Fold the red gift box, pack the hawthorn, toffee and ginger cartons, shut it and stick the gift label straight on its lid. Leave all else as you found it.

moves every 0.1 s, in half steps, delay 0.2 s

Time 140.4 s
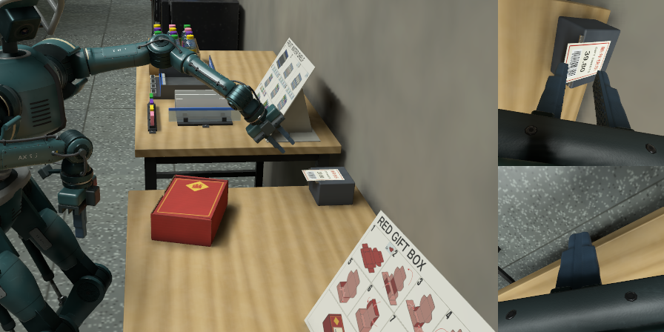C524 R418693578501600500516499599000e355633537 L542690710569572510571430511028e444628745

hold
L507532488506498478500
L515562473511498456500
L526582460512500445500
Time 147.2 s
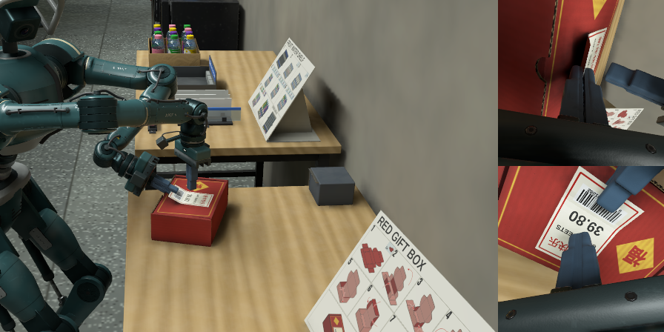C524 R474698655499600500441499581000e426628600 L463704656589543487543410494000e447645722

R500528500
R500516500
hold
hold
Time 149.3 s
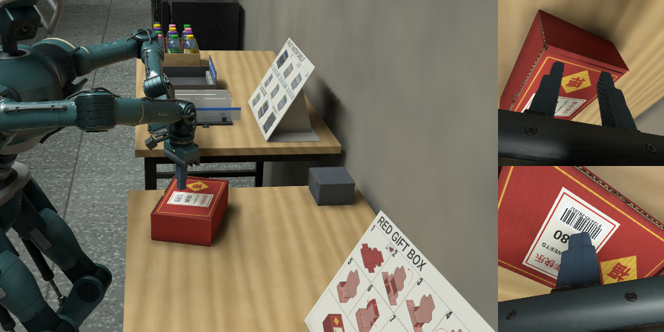C524 R466700657500600500440500580000e425626597 L466694697534590473593471523040e423632783

R498528501 L505492526493498519500
R501518502 L500498506
R500510500
R502496499
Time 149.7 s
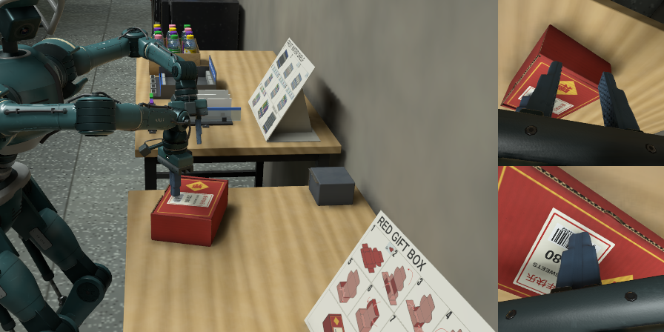C524 R463705658500600500440500580000e426628596 L469690710511592463596500529040e416633789

R508476498
R528466496 L500502500
R558472492
R580490488e508510537
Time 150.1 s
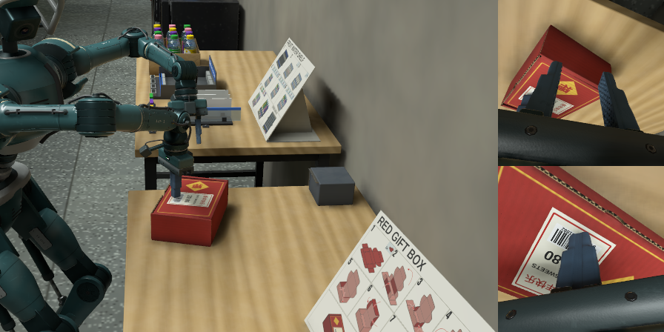C524 R463704657500600500440500580000e426628596 L468690710511593464596500529040e416633789

R589506486
R576518490
R544530494
R516530498
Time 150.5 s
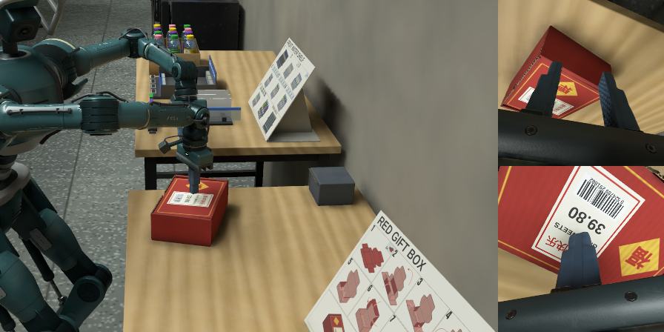C524 R478701655500600500440500580000e427631603 L468691710511593464596500529040e416634789

R504518499
R502506499
hold
hold
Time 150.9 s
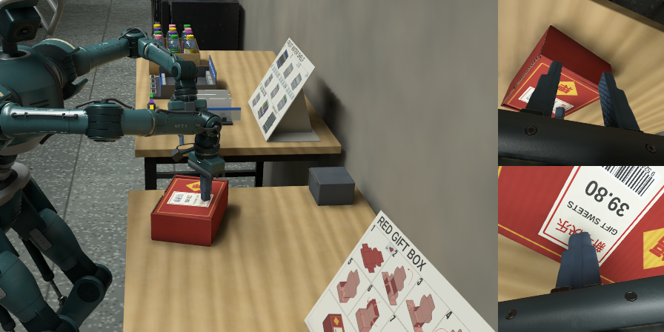C524 R484706655500600500440500580000e428635607 L468690710511593464596499529040e416634789

hold
hold
L502500501
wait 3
R492466500
R477428498
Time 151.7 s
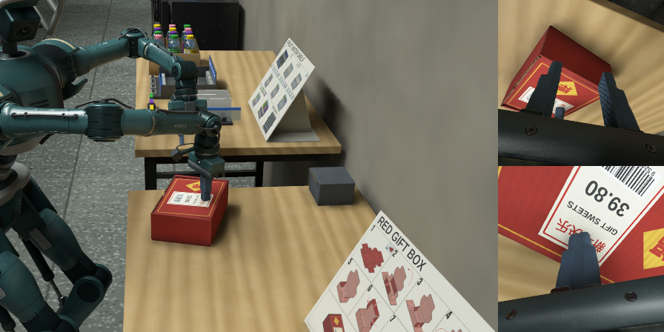C524 R484706655500600500440500580000e428635607 L468690710511593464596500529040e416634789

R449404487e483426445 L500500500
R420408472e473424423
R403418462e461428411
R395428458501500502540e455440413
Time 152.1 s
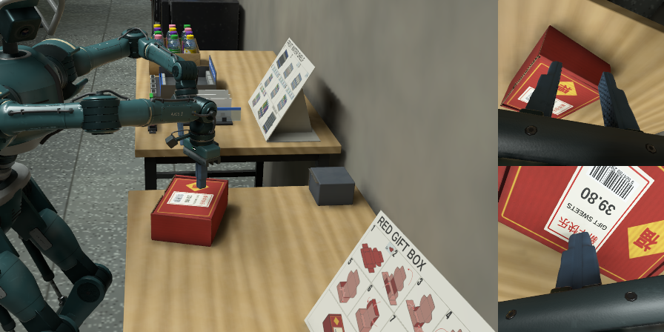C524 R481696654500600500440500580000e426627601 L469691710511593464596500529040e416634789

R405440464501500502540e455450427
R426454471501500502540
R458476483499500502540
R484492494499500502540
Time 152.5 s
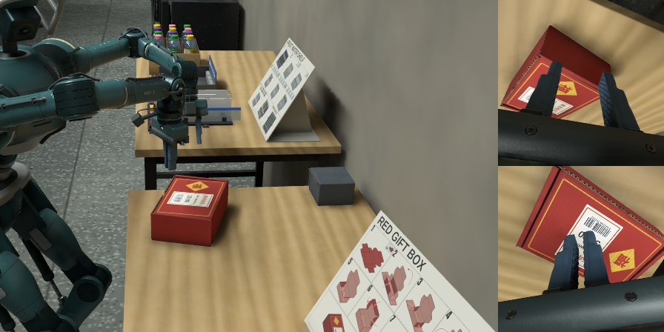C524 R459678646501600500440501580012e418614584 L468690710511593464596500529040e416634789

R498500501501500502540
hold
hold
hold
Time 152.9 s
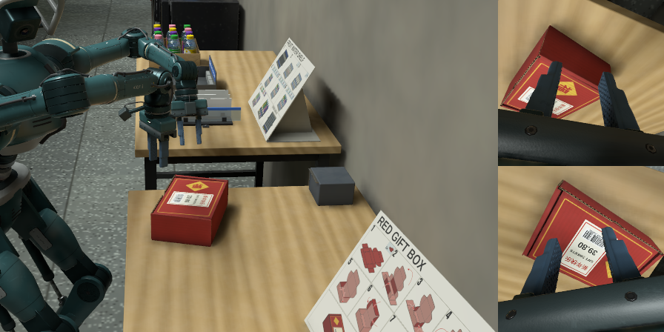C524 R453675644500600500440500580048e415612580 L469691710511593464596500529040e416634789

hold
hold
hold
hold
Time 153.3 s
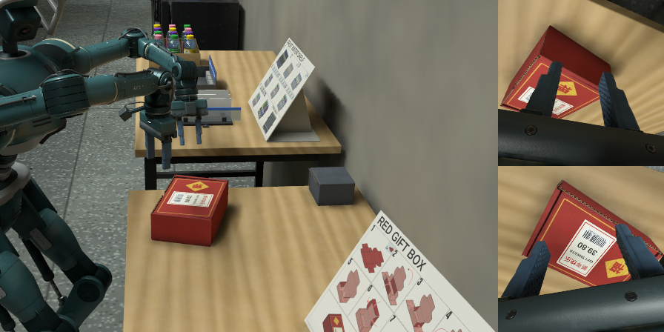C524 R453675644500600500440500580070e415612580 L468691710511593464596500529040e416634789

hold
hold
hold
hold
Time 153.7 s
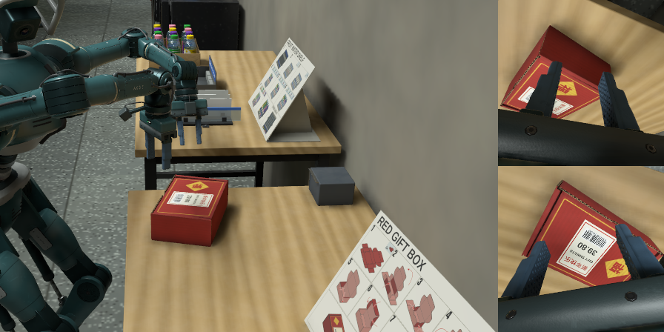C524 R453675644500600500440500580070e415612580 L468691710511593464596500529040e416634789

hold
hold
hold
hold
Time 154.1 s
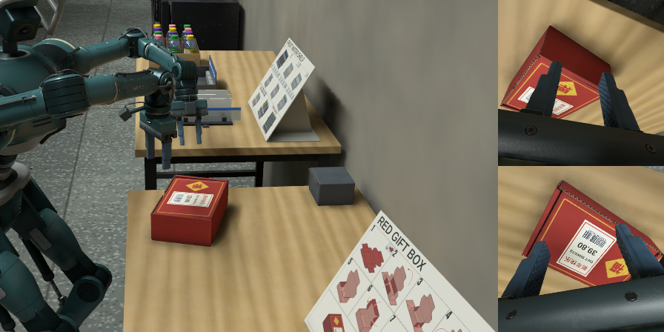C524 R453675644500600500440500580070e415612580 L468691710511593464596500529040e416634789

done
